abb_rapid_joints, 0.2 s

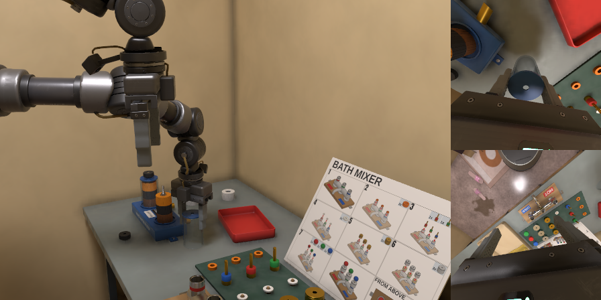R joints 144 -4 -139 91 -35 53 -173, 525 -50 426, 0 0 -100, 0 100 0, 110. L joints 91 -5 120 76 60 8 71, 562 433 75, 0 0 -100, 81 -58 -1, 58. Torso joints 846. Base. Camera 630 -770 623, 2 96 -27, 100 -3 -2
T_ROB_R: MoveAbsJ [143.8,-4.1,-138.9,90.5,-35.1,53.1,-172.5], vmax, fine, tool0;
T_ROB_R: g_MoveTo 110.0;
T_ROB_L: MoveAbsJ [90.7,-4.9,120.4,76.3,60.4,7.8,71.4], vmax, fine, tool0;
T_ROB_L: g_MoveTo 57.6;
Set_torso [845.9];
Set_base [0.0,0.0,0.0];

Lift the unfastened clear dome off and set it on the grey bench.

T_ROB_L: MoveAbsJ [90.2,-4.9,120.6,75.9,60.0,7.6,71.6], vmax, fine, tool0;
T_ROB_L: g_MoveTo 53.2;
